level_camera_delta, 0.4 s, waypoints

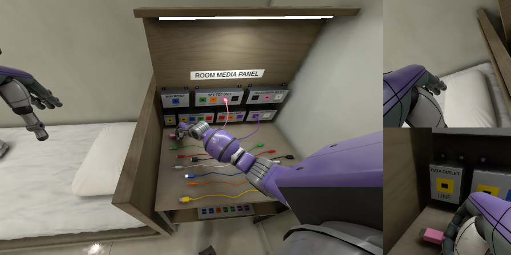R -89 563 477, -53 85 -2, -12 -5 99, 0, tips 18 37 106, 19 53 108, 7 44 64, -10 41 57. L -320 189 216, 0 100 0, 45 0 -89, 96, tips 15 12 123, 21 -106 124, 4 -106 125, -13 -107 122. Base. Head -27 46. Camera 1376, 0 72 70, 100 0 0

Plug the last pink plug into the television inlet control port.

R584476459497520503500t501507497i502492495m500501499r500502498 L500500499 B500500500
